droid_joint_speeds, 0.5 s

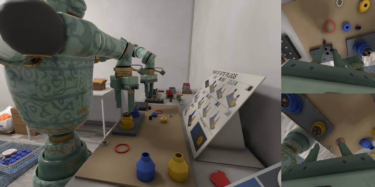R joints 102 36 -94 121 123 -105 59, 412 -119 134, 0 0 -100, 85 -52 0, 60. L joints 111 45 -109 113 119 -91 64, 465 202 112, 1 0 -100, -48 -88 -1, 32. Torso joints 272. Camera 572 -614 303, -19 96 -22, 98 19 -1

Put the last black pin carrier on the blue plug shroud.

[-0.21, 0.41, -0.25, -0.03, -0.49, 0.37, 1.18, 0.42, 0.20, -0.58, -0.07, 0.14, 0.09, 0.21, 1.28, 1.00, -0.001]
